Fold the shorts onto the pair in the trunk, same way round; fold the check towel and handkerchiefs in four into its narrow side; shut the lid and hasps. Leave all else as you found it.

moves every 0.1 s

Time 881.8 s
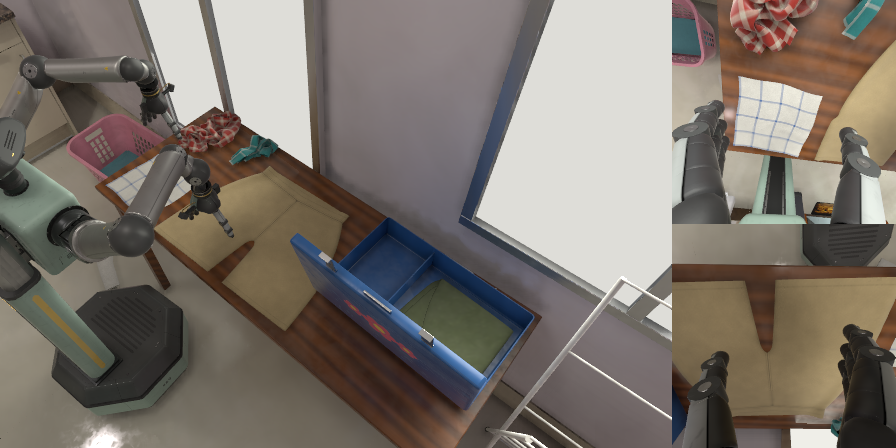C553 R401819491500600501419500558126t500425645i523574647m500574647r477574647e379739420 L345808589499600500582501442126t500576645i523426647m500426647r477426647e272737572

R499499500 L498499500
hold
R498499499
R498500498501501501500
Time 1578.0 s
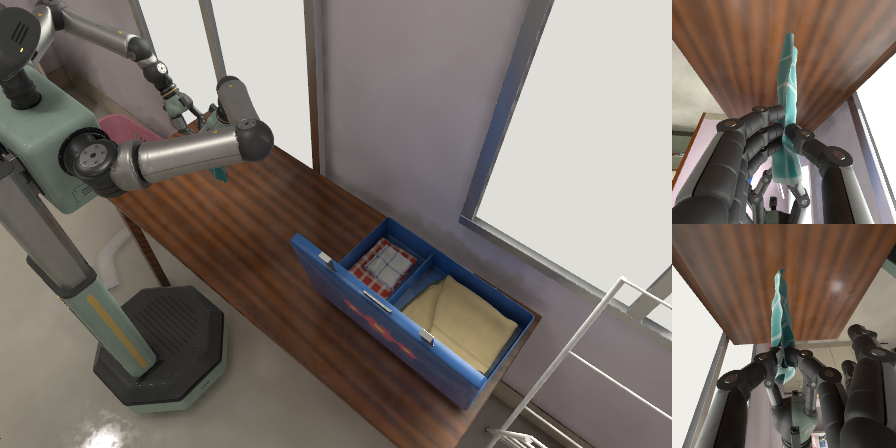C553 R402787556461586532437500423000t500490646i523578645m500507648r477577645e450705463 L382798569547581464561500579000t500510645i523492647m500492647r477492647e279715614

Lt500510500i500491500m500489499r500492500
Lt500512500i500489500m500488500r500489500
Lt500511500i500489500m500489501r500489500
Li500492500
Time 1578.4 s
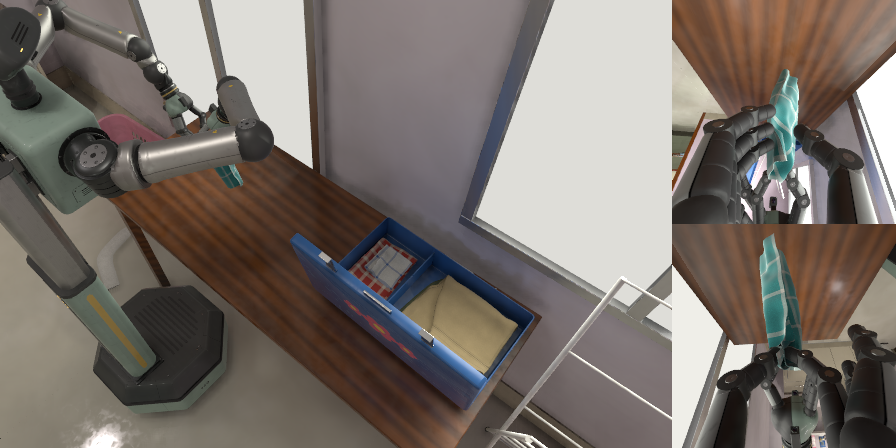C553 R402787556461586532437500423000t500490646i523578645m500507648r477577645e450705463 L382798569547581464561500579025t500522645i523480646m500479646r477480647e279715614

Lr500495500
hold
hold
hold
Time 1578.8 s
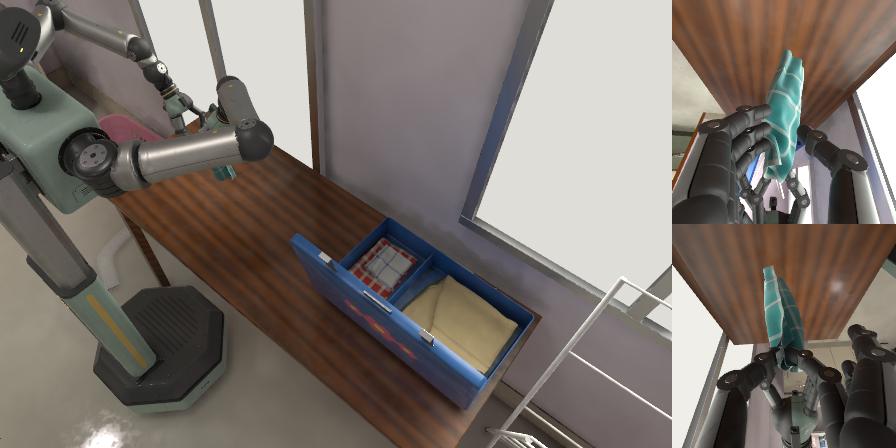C553 R402787556461586532437500423000t500490646i523578645m500507648r477577645e450705463 L382798569547581464561500579029t500524645i523477646m500477647r477477647e279715614

hold
hold
hold
hold
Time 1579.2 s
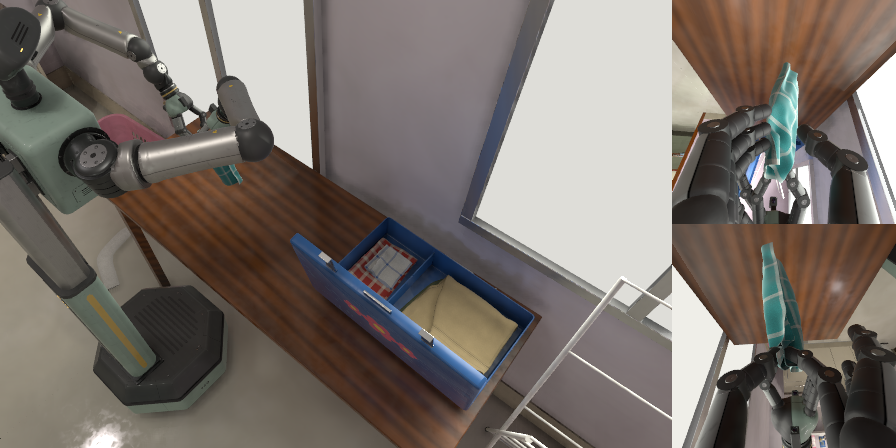C553 R402787556461586532437500423000t500490646i523578645m500507648r477577645e450705463 L382798569547581464561500579029t500524645i523477646m500477647r477477647e279715614

hold
hold
hold
hold
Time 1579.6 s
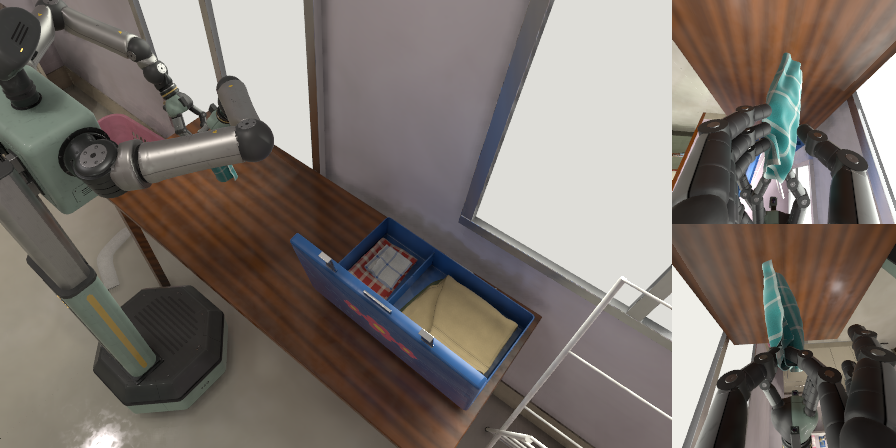C553 R402787556461586532437500423000t500490646i523578645m500507648r477577645e450705463 L382798569547581464561500579029t500524645i523477646m500477647r477477647e279715614

hold
hold
hold
hold
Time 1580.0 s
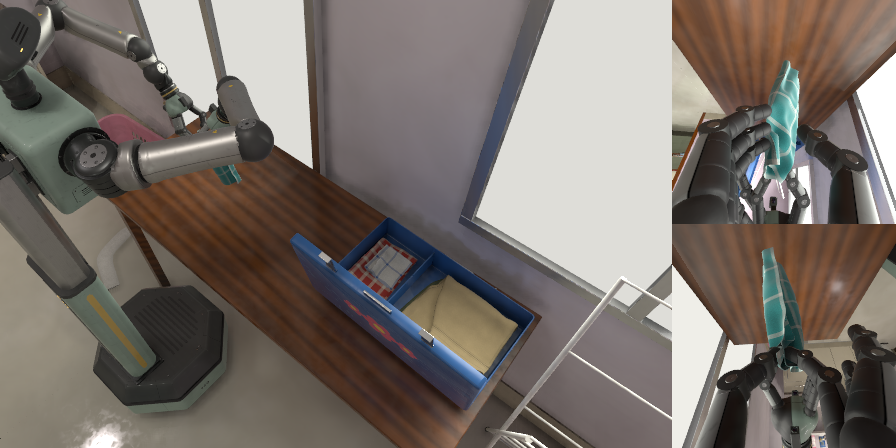C553 R402787556461586532437500423000t500490646i523578645m500507648r477577645e450705463 L382798569547581464561500579029t500524645i523477646m500477647r477477647e279715614

hold
hold
hold
hold
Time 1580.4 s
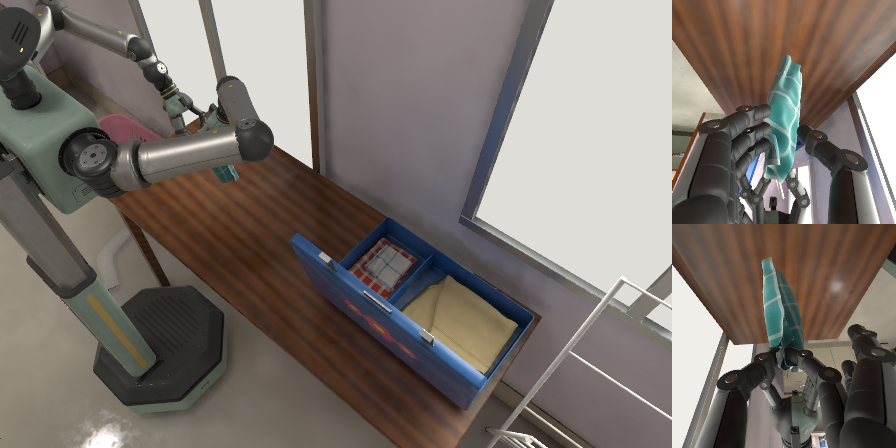C553 R402787556461586532437500423000t500490646i523578645m500507648r477577645e450705463 L382798569547581464561500579029t500524645i523477646m500477647r477477647e279715614

hold
hold
hold
hold
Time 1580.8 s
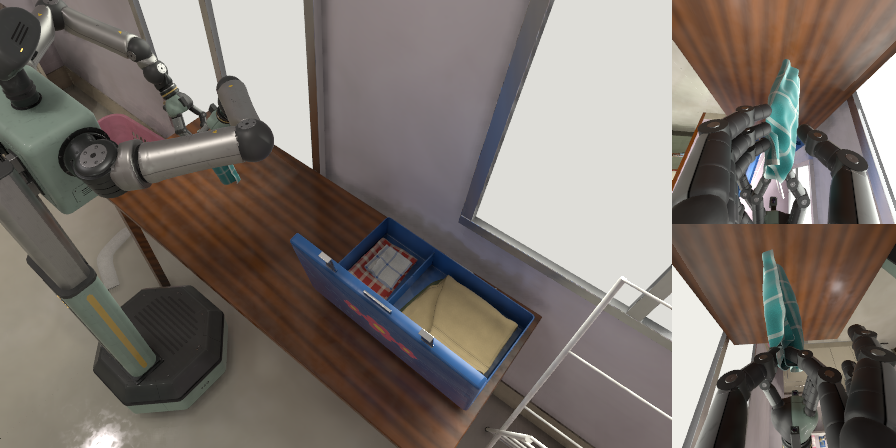C553 R402787556461586532437500423000t500490646i523578645m500507648r477577645e450705463 L382798569547581464561500579029t500524645i523477646m500477647r477477647e279715614

hold
hold
hold
hold
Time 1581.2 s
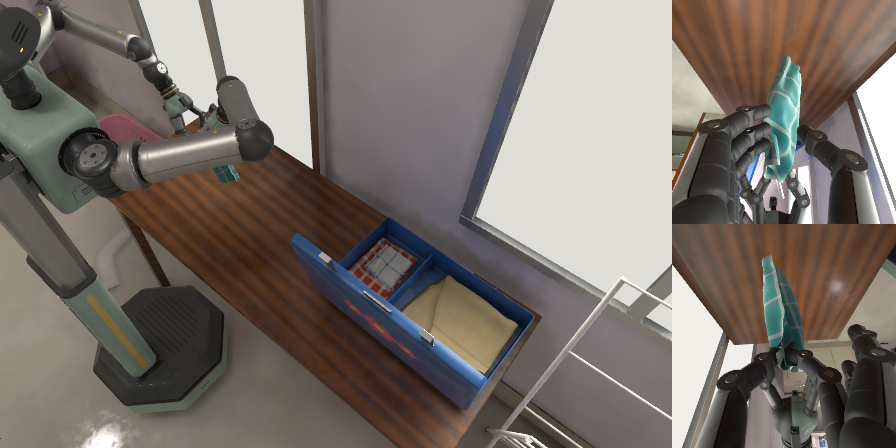C553 R402787556461586532437500423000t500490646i523578645m500507648r477577645e450705463 L382798569547581464561500579029t500524645i523477646m500477647r477477647e279715614

hold
hold
hold
hold
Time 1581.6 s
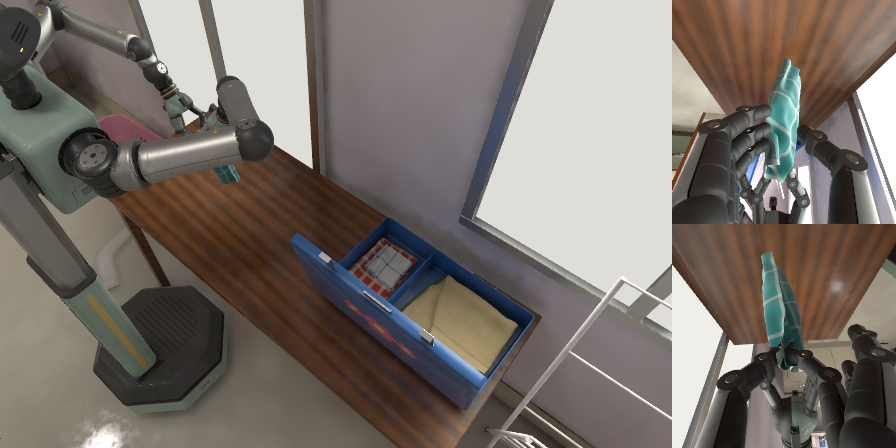C553 R402787556461586532437500423000t500490646i523578645m500507648r477577645e450705463 L382798569547581464561500579029t500524645i523477646m500477647r477477647e279715614

hold
hold
hold
hold
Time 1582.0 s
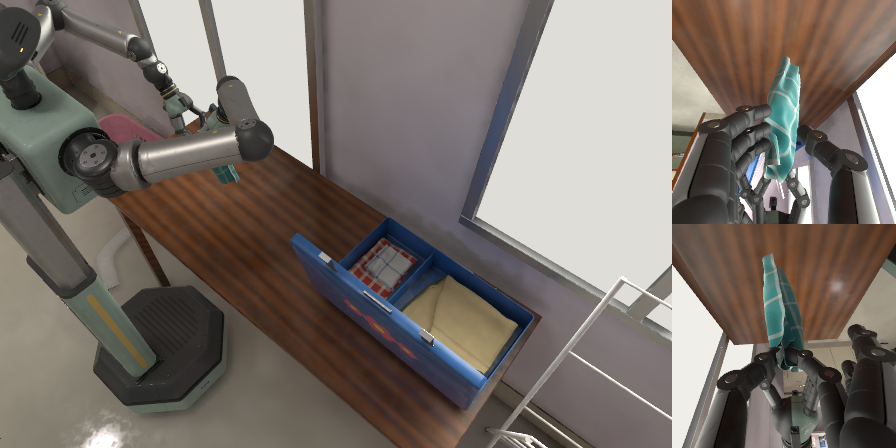C553 R402787556461586532437500423000t500490646i523578645m500507648r477577645e450705463 L382798569547581464561500579029t500524645i523477646m500477647r477477647e279715614

hold
hold
hold
hold
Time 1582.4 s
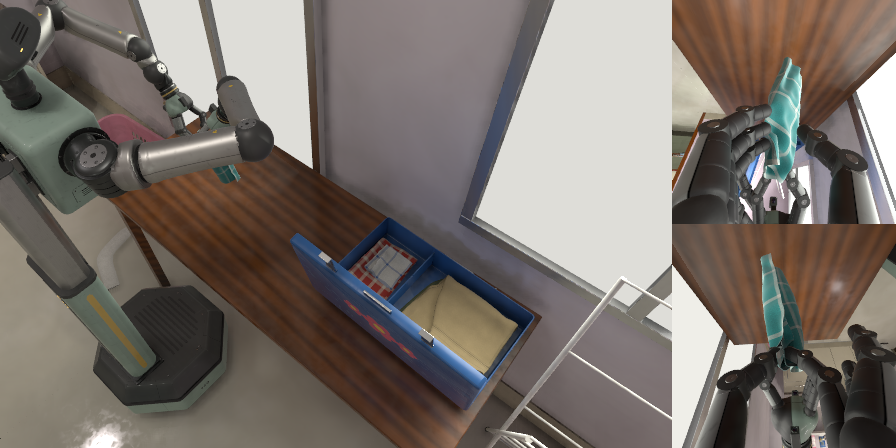C553 R402787556461586532437500423000t500490646i523578645m500507648r477577645e450705463 L382798569547581464561500579029t500524645i523477646m500477647r477477647e279715614

hold
hold
hold
hold
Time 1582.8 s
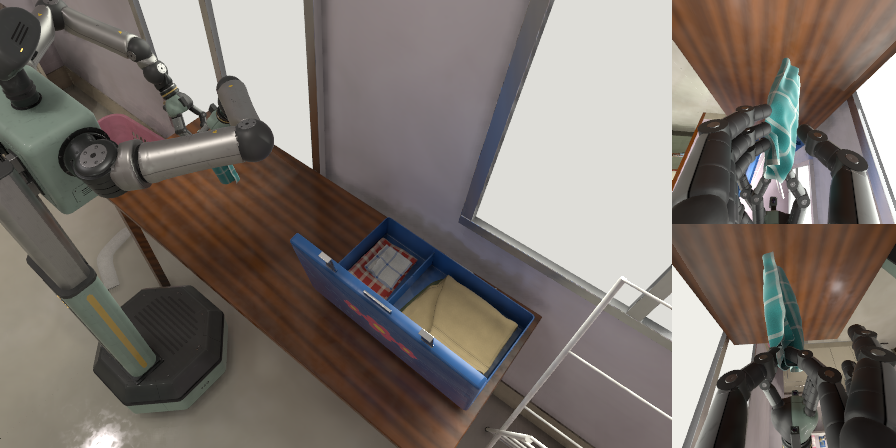C553 R402787556461586532437500423000t500490646i523578645m500507648r477577645e450705463 L382798569547581464561500579029t500524645i523477646m500477647r477477647e279715614

L498498500500502500500
L497497501500504500500
L496496501500505501500
L495495502501507501500
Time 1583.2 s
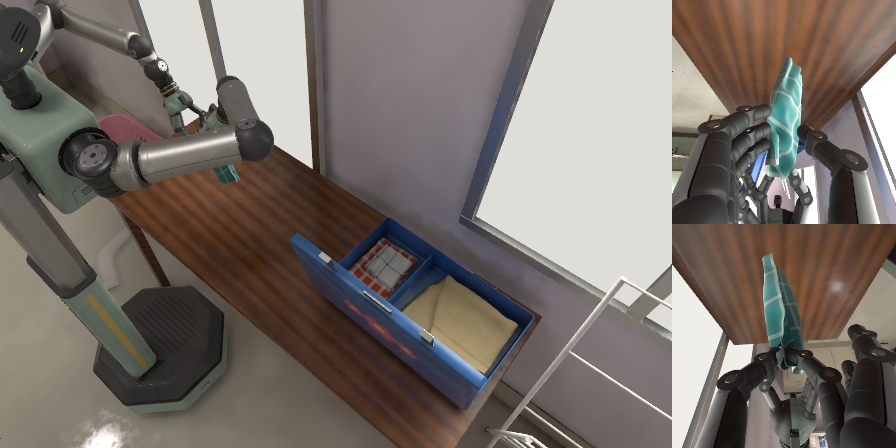C553 R402787556461586532437500423000t500490646i523578645m500507648r477577645e450705463 L381797570545581462565500576030t500524645i523477646m500477647r477477647e279714614

L495493502501510501500
L496492501501511501500
L499492500501512501500
L500492499501512501500e516487497
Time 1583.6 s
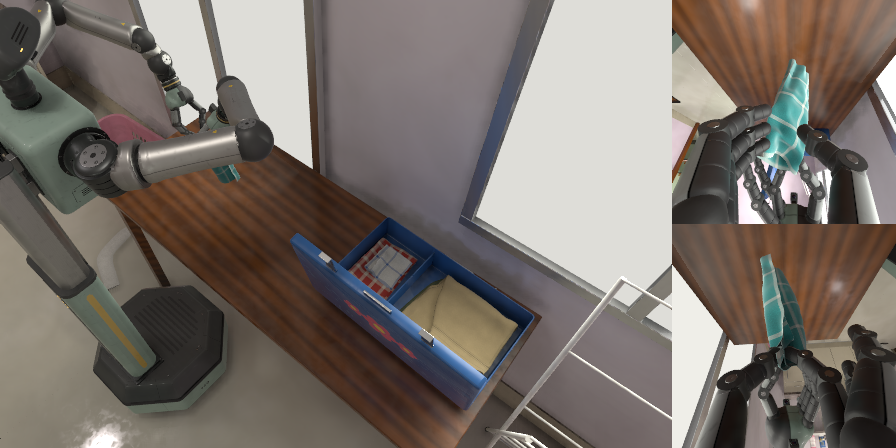C553 R402787556461586532437500423000t500490646i523578645m500507648r477577645e450705463 L379794570537582456576500564030t500524645i523477646m500477647r477477647e282710614

L501491499502511501500e517486496
L502491498502512501500
L502492497502510501500
L503493497502508501500
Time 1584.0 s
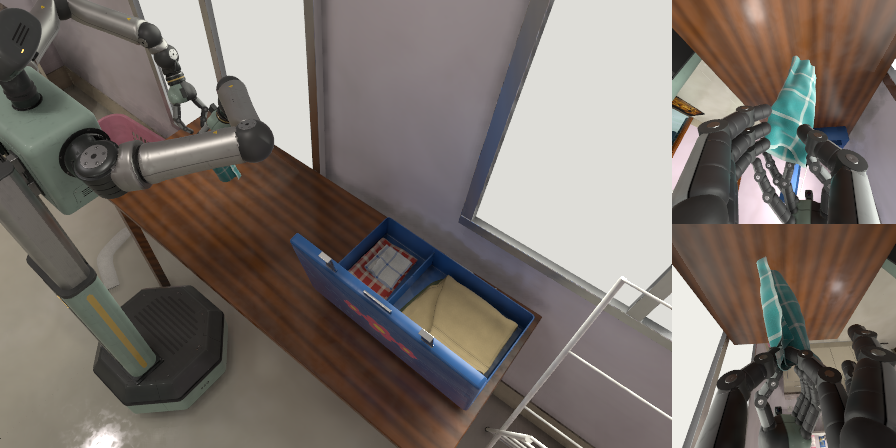C553 R402787556461586532437500423000t500490646i523578645m500507648r477577645e450705463 L380791570528584453586500551030t500524645i523477646m500477647r477477647e288705613

L502495497501507501500
L501497499501504501500
L500498499501502500500
hold
